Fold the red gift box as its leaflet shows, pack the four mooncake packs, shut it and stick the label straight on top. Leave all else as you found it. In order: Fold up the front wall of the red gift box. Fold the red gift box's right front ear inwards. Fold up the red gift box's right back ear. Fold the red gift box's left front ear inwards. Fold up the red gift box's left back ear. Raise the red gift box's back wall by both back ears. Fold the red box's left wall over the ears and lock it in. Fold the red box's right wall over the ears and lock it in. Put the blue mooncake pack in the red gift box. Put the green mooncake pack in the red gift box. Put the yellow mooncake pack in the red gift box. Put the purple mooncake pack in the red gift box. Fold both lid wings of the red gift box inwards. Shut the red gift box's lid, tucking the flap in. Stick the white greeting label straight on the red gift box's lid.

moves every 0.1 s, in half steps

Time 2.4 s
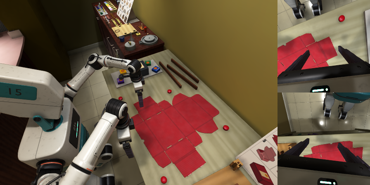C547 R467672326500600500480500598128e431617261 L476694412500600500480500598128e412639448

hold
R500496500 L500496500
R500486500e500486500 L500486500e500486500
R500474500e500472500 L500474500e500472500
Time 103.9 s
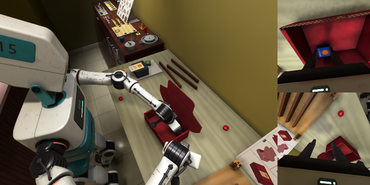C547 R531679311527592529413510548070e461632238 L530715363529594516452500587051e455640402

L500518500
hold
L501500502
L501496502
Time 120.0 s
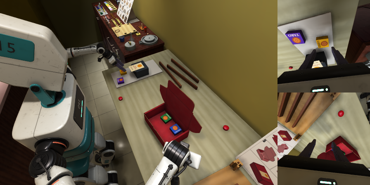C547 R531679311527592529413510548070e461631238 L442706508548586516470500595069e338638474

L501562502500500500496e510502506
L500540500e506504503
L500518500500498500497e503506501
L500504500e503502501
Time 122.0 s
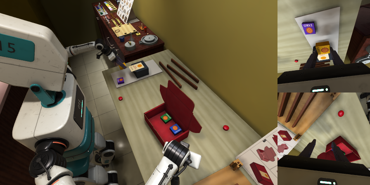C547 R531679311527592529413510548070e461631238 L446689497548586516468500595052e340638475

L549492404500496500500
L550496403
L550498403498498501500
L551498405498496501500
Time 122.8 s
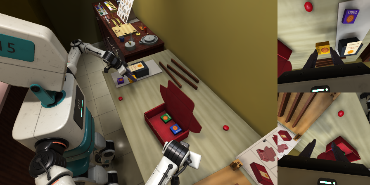C547 R531679311527592529413510548070e461631238 L469688452546586519462499593052e375632485

L551496405497498499500e625478488
L550496403497496499500e627474478
L549496404e626478465
L549498404500498500500e621484456
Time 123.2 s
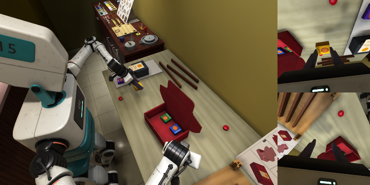C547 R531679311527592529413510548070e461631238 L480687431546586520460500592052e403627481

L551498405500498500500e616484445
L550498403498496501500
L549498404
L549496404499498498500
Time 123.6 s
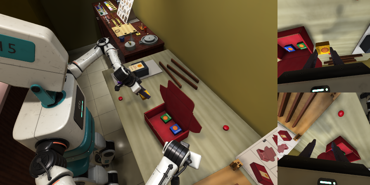C547 R531679311527592529413510548070e461631238 L491687410545587521458500591052e427624467

L549496404499498498500e581492414
L550496403499498498500e572488410
L550496403499498498500
L549496404499498498500
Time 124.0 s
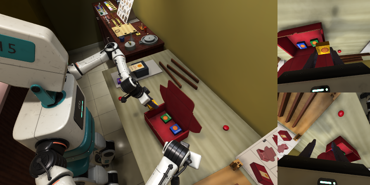C547 R531679311527592529413510548070e461631238 L502686389544587522455500589052e444623447

L549498404499498498500
L550498403499498498500
L551500405499498498500e533504392
L551504407499498498500e524504392
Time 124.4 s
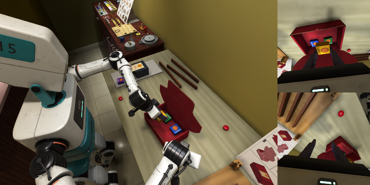C547 R531679311527592529413510548070e461631238 L511686371544587524453500588052e453624424

L547526423499498498500e516516406
L540546443
L523536470499500498500
hold
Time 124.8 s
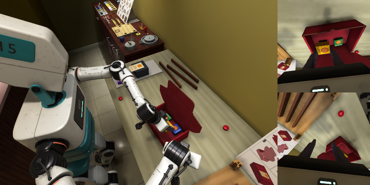C547 R531679311527592529413510548070e461631238 L519692357543587524452500587052e455628408

hold
L501500502
L503506501500500500497
L503538501
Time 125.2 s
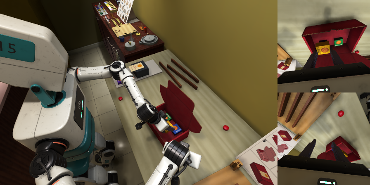C547 R531679311527592529413510548070e461631238 L519694358544587524451500587052e455629408

L500574500
L501592502
L504590503e499546494
L506568503e498530492
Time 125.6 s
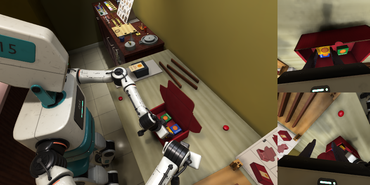C547 R531679311527592529413510548070e461631238 L520713358544587524452500587051e455638407

L509540504500500500513
L506516503
hold
L500502500
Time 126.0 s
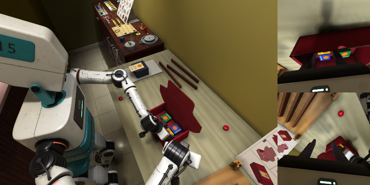C547 R531679311527592529413510548070e461631238 L521716358544586524451500587064e455641406

L500498500
L500480500
L500458500
L497428499
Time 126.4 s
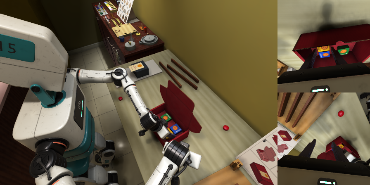C547 R531679311527592529413510548070e461631238 L521710358544587524452500587064e455639406

L494404501
L485400515e499440528
L475410529501502502500
L459438556499504503500
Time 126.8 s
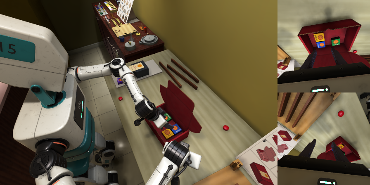C547 R531679311527592529413510548070e461631238 L518692361544587524452500588064e455627413

L446466574499504503500
L440488584498504505500e476486603
L440500586498504505500e469492603
L438506587500504504500e462500599
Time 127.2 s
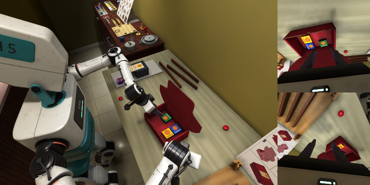C547 R531679311527592529413510548070e461631238 L504687381543588521456501590064e450624435

L436506588500504504500e454500597
L436506588500506504500e447500592
L436506588498506505500e437502590
L436506588499504507500e429502588
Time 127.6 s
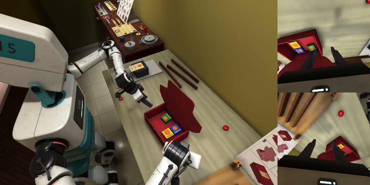C547 R531679311527592529413510548070e461631238 L490687400542589518460500592064e438624456

L438504587499504507500
L438504587500504504500
L438504587500504504500
L438504587500504504500
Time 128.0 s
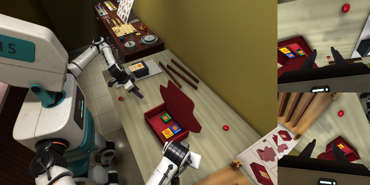C547 R531679311527592529413510548070e461631238 L476688419540590516464500593064e418626473

L438504587500504504505
L439504585498506505500
L440502586498506505500
L438502587500504504500
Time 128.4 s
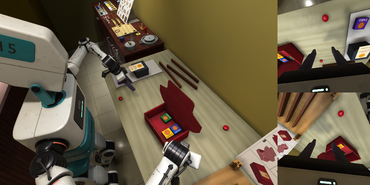C547 R531679311527592529413510548070e461631238 L463688438538592513468500595069e390630484

L438504587500504504500
L438504587500504504500
L438502587500504504500
L438502587500504504500
